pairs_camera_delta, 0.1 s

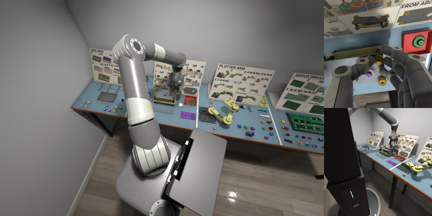R 111 -150 1015, 3 57 82, 92 31 -24, 19, tips 0 -20 175, 30 14 176, 0 22 179, -30 15 176. Base. Head -64 56. Camera 873, 0 -56 -83

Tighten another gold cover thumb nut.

position x=+1 y=-1 z=+1 rotation rx=+0.0 ry=+8.1 rz=+12.0 grip=-15 thumb thumb_x=+0 thumb_y=+2 thumb_z=-1 index index_x=+0 index_y=+0 index_z=+0 middle middle_x=+0 middle_y=-3 middle_z=-1 ring ring_x=+0 ring_y=+0 ring_z=+0 | base forward=+0 left=+0 turn_left=+0.0
